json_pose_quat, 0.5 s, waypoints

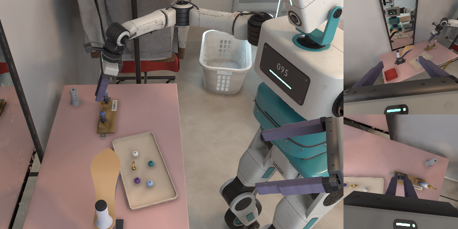R 593 -413 936, 34 -8 -94, -22 -98 0, 20. L 416 288 1227, 66 -57 -48, -63 -77 5, 128. Base. Camera 793 652 1774, -32 -68 -66, -91 41 1
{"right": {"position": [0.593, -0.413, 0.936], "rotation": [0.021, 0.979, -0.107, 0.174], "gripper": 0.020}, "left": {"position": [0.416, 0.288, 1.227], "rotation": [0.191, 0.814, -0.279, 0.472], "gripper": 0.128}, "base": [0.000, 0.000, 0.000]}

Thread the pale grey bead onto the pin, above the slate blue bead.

{"right": {"position": [0.593, -0.412, 0.918], "rotation": [0.018, 0.978, -0.108, 0.179], "gripper": 0.000}}
